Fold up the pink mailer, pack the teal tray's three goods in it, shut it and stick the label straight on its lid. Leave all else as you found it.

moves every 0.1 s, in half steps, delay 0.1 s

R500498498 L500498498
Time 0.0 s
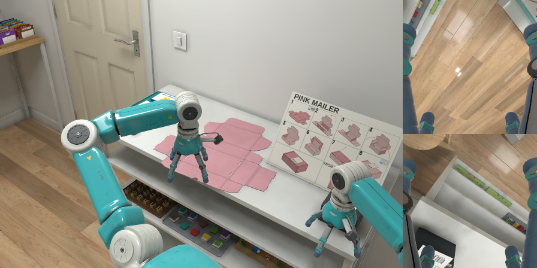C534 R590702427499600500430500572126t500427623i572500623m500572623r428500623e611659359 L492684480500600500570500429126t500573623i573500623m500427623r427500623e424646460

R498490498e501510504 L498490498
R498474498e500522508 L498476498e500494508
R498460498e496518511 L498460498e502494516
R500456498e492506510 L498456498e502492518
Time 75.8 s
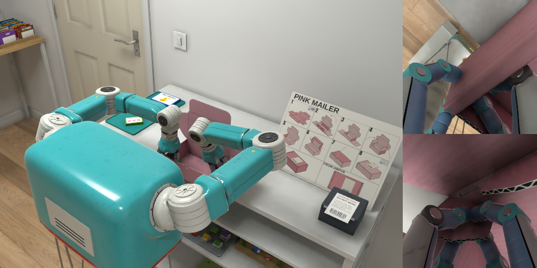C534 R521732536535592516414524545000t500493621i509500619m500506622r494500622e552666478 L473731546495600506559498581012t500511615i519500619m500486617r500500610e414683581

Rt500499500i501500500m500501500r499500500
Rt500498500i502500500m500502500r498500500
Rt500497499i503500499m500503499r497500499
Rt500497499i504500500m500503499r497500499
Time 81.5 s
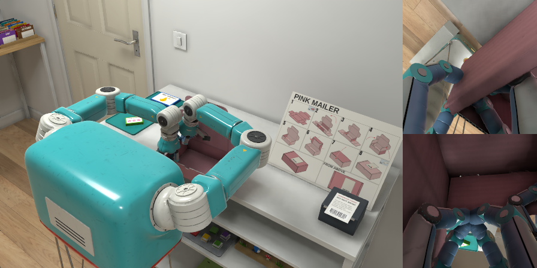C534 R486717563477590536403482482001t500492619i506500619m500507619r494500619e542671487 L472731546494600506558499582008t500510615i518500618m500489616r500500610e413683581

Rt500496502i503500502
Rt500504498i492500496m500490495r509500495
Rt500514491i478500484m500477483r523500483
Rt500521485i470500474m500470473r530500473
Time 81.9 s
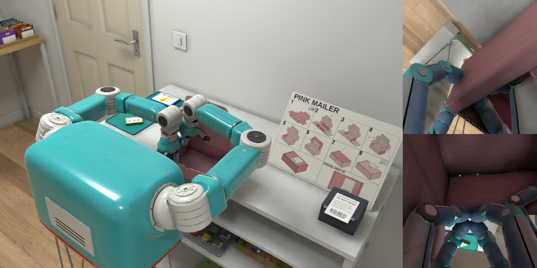C534 R486717563477590536403482483002t500492619i507500619m500507619r494500619e542671487 L472731546494600506558499582008t500510615i518500618m500489616r500500610e413683581

Rt500515489i477500481m500476479r523500480
Rt500508495i486500490m500483488r515500489
Rt500502499i494500497m500492496r507500496
Rt500495502i503500502m500501501r498500501
Rt500494502i505500502m500503502r496500502
hold
Rt500498501i501500500m500500499r499500500
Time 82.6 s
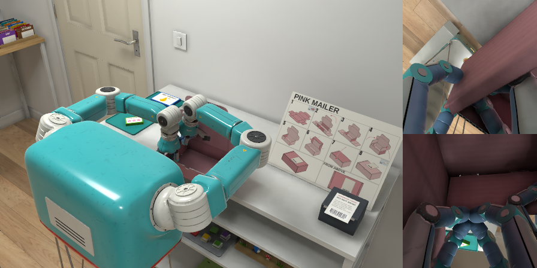C534 R485717563477590536403482482005t500490620i508500620m500509621r492500620e542671487 L472731546494600506558499582008t500510615i518500618m500489616r500500610e413683581

Rt500510495i485500491m500484489r516500490
Rt500519487i473500478m500472476r528500477
Rt500519485i473500476m500472475r528500475
R502498502i474500477m500472475r527500476
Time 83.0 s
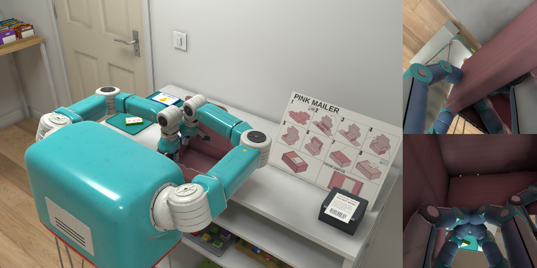C534 R486717563477590536403482482000t500493619i506500618m500506619r495500618e542671487 L472731546494600506558499582008t500510615i518500618m500489616r500500610e413683581

R503504505500494500500t500517487i474500478
R502510508500490500500
R501508506m500471476r527500477
Rt500517487r528500477
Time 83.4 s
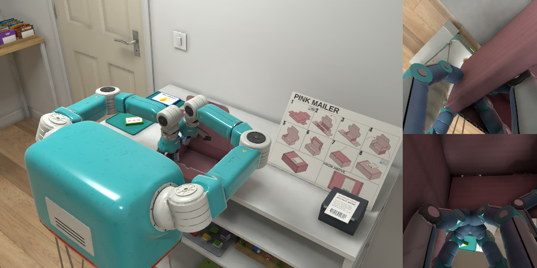C534 R486718564475590535404482479000t500494618i505500618m500506618r495500618e542672487 L472731546494600506557499582008t500510615i518500618m500489616r500500610e413683581

Rm500471475r528500476
R500496498500500500500i474500477 L500498498500500500500
Rm500472474r527500475
R500498500i475500477
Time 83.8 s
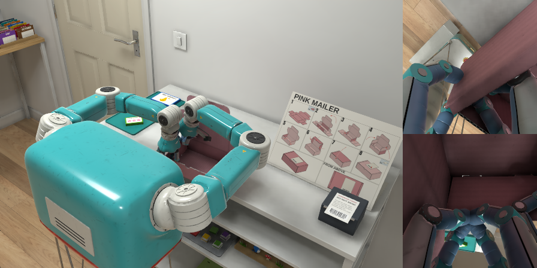C534 R486719564475590535404482479000t500494618i505500618m500506619r495500619e542672487 L472731547493600505556500583008t500510615i518500618m500489616r500500610e413683581

Rt500516486m500473474r526500475
hold
Rt500511490i481500483m500478481r521500482
R502502500t500505495i488500491m500486489r513500490 L497500495502504498500
R505510503498498498500t500499499i497500497m500495496r504500496 L494502491503506497500
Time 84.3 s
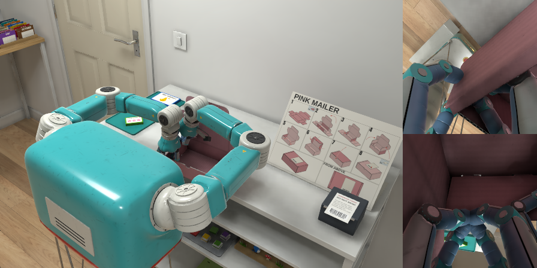C534 R486719564475590535404482479000t500494618i505500618m500506619r495500618e542672487 L472731547494600505556500583008t500510615i518500618m500489616r500500610e413683581

R505512503t500493503i506500503m500504502r495500502 L491502490503506497500
R505508503i506500503m500504502
Rt500505497i491500494m500490494r510500494
Rt500515489i475500481m500477482r523500482
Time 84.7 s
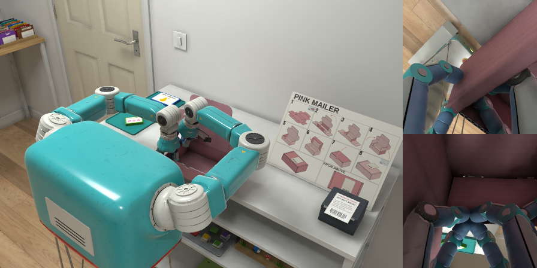C534 R486720564475590535404482478004t500490620i510500620m500507619r493500619e541673487 L472731546495600506557498582008t500510615i518500618m500489616r500500610e413683582

Rt500519486i471500475m500471475r529500475
R504506499i473500477m500472476r527500476
R504516499t500516488i474500478r527500477
R506520499t500516488m500472476 Lt500498499i479500488m500513493r499500502
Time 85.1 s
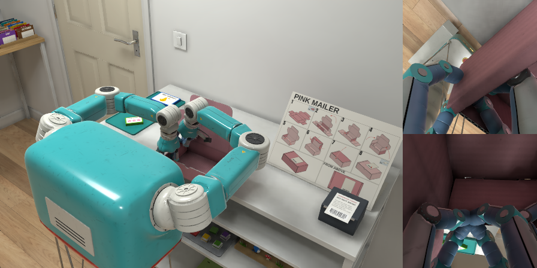C534 R486721564476590535404482478000t500494617i505500617m500505618r495500617e541673487 L472731546495600505557498582008t500510615i518500618m500489616r500500610e413683581

Rr528500477 Lt500505503i490500496m500503500r489500507
R498498500500500500500t500517488 L500498500500500500500t500514507i504500503m500489506r478500512
Rm500471476 Lt500516507i509500505m500485507r474500513
Ri473500477m500471475 Lt500517506i510500504m500484506r473500510
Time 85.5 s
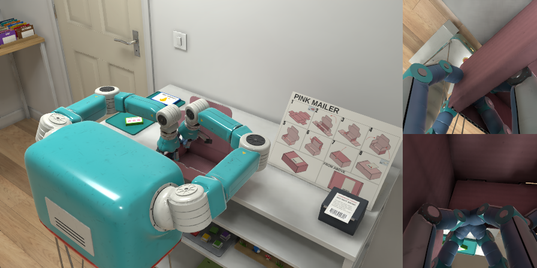C534 R487722564475590536404482478000t500494618i505500618m500506619r495500618e542674487 L472730547494600505557500582014t500513617i519500619m500486618r495500614e413683582

Rm500470474r529500475 Lt500512504i508500503m500491503r482500505
R499496496t500518487 Lt500508503m500497501r493500502
hold
R500500498t500515489i475500480m500473477r526500478 L498498498i499500500
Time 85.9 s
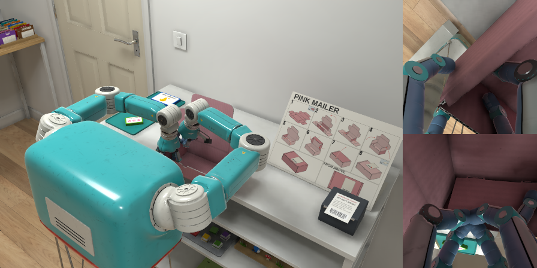C534 R486722565475590536404482478000t500494619i505500619m500505620r495500619e541674487 L472730547495600505557499582045t500530624i530500624m500472623r470500624e413683581

R503516495498500500500t500496504i504500504m500504503r496500504 L497500495502502500500t500500499i497500499r501500500
R505530493t500495504i504500504r495500504 L496504493502504500500t500499499r501500499
R503522495498500498500t500497503 L497504495t500498499i497500499r501500499
Rt500499499i499500499m500499499r501500499 Lt500498499i496500498r501500499
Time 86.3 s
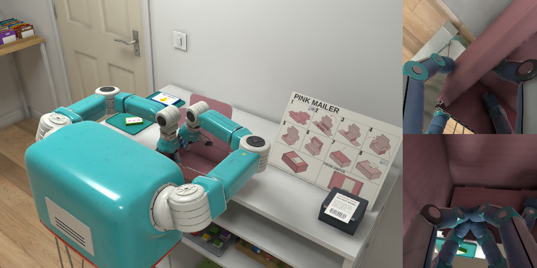C534 R487726564475590535404482478005t500491622i508500622m500509622r492500622e542676486 L472731546495600506558498581046t500531624i530500624m500472623r471500624e413683581

Rt500509493i486500490m500485490r515500490 Lt500496499i493500498m500505499r505500499
Rt500502499i497500498m500497498r503500498 Lt500492498i488500497m500510497r511500497
Rt500502500i497500499m500496498r504500498 Lt500489497i484500495m500514495r515500495
Rt500500501i499500500m500499500r501500500 Lt500492497i486500495m500510496r511500496
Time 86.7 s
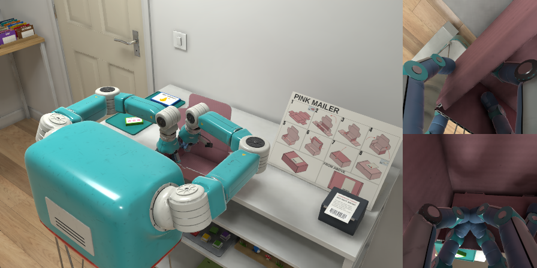C534 R487726564476591534404482478002t500492621i506500620m500507621r494500621e542677487 L472731546495600506558498581038t500528623i528500623m500477622r475500622e413683581

Lt500495498i491500497m500504499r505500499
Rm500498499 Lt500500501i497500499m500498501r497500502
Li497500500
Lt500501501i498500500m500497502r495500502
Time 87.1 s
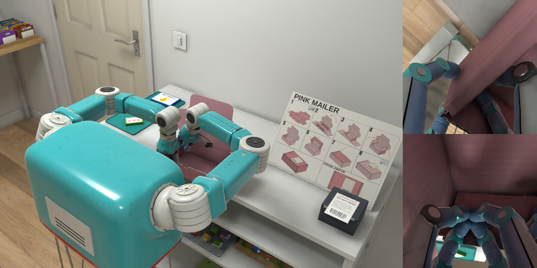C534 R487726564476591534404482478004t500491622i507500621m500508622r493500622e542676487 L472731546495600506558498581027t500522622i523500622m500482621r483500620e413683581

R498496498 L498496498i498500500m500497502
R497496497 Lt500502500i499500500m500497501r496500501
hold
Lm500498500r497500501
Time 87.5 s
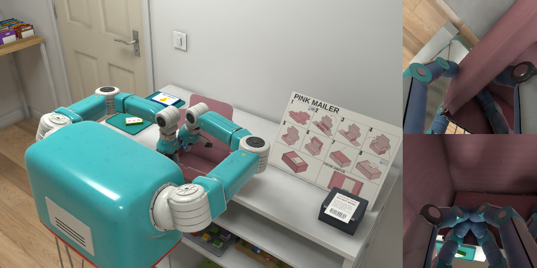C534 R487726564476591534404482478004t500491622i507500621m500508622r493500622e542676487 L471731546495600506558498581031t500523622i524500623m500479622r480500622e413683581

Rr503500499 Li499500499r497500501
Lt500502501
hold
Rt500502499 Li499500500
L498496498m500499500r497500501
L496496499t500498501i501500501m500500501r499500501
Rm500497499 L496496499500498500500t500496499i492500497m500507498r506500498
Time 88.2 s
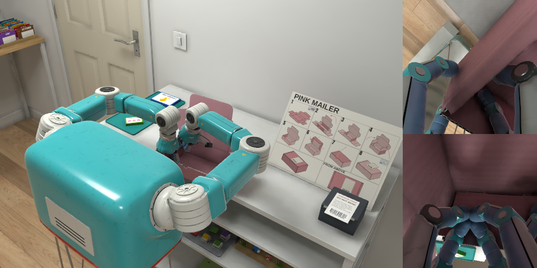C534 R487726564476591534404482478004t500491622i507500621m500508622r493500622e542676487 L471731546495600506558498581033t500524623i525500623m500477622r479500622e413683581

L496496501t500489495i482500492m500517493r516500493
L496496501t500482490i471500484m500526485r525500485
L496496501t500488494i480500490m500516491r515500492
Lt500495498i483500492m500512493r505500498
